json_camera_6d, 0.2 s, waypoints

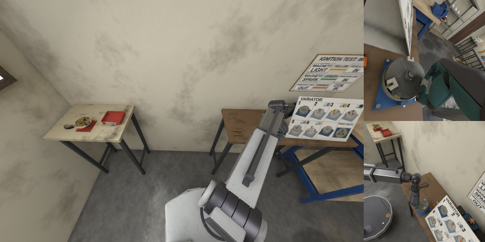R 641 86 845, -11 65 75, 81 50 -31, 0, tips 18 32 104, 19 62 105, 7 34 78, -8 30 70, -17 31 63. Base. Camera 760, 0 -66 -75
{"arm": {"position": [0.641, 0.086, 0.845], "rotation": [0.581, -0.574, 0.577, 0.806, 0.501, -0.315], "gripper": 0.000, "thumb": [0.018, 0.032, 0.104], "index": [0.019, 0.062, 0.105], "middle": [0.007, 0.034, 0.078], "ring": [-0.008, 0.030, 0.070], "little": [-0.017, 0.031, 0.063]}, "base": [0.000, 0.000, 0.000]}

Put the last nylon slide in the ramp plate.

{"arm": {"position": [0.642, 0.087, 0.846], "rotation": [0.582, -0.574, 0.576, 0.807, 0.491, -0.326], "gripper": 0.000, "thumb": [0.018, 0.034, 0.103], "index": [0.019, 0.058, 0.103], "middle": [0.007, 0.033, 0.077], "ring": [-0.008, 0.029, 0.069], "little": [-0.017, 0.031, 0.063]}, "base": [0.000, 0.000, 0.000]}
